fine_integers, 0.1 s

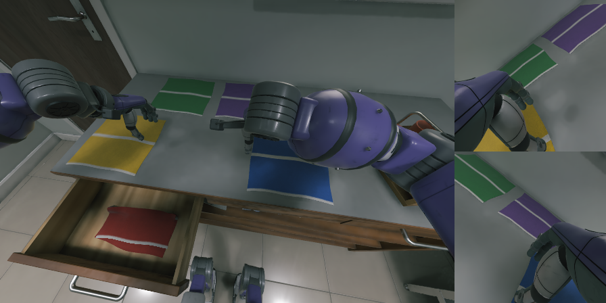R 457 -11 883, 1 0 -100, 100 2 1, 60, tips 14 9 125, 21 84 126, 4 84 125, -13 85 122. L 462 299 882, 1 0 -100, -100 9 -1, 60, tips 14 -10 124, 21 -85 125, 4 -84 126, -13 -85 122. Base. Head 8 56. Camera 177 10 1226, 55 8 -83, 14 -99 0
45744,-1116,88258,21932,22402,139,5971,1449,948,12457,2127,8403,12574,394,8435,12509,-1265,8517,12186,46155,29903,88222,-21155,23106,-151,5968,1444,-956,12428,2118,-8452,12533,394,-8395,12569,-1273,-8503,12194,0,0,0,1402,9776

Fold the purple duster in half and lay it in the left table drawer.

48698,-2012,88258,21934,22403,139,5823,1549,1048,12457,2127,8303,12574,394,8335,12509,-1265,8417,12186,49191,27706,88222,-21157,23106,-148,5820,1544,-1056,12428,2118,-8352,12533,394,-8295,12569,-1273,-8403,12194,8,-4,2,1391,9757
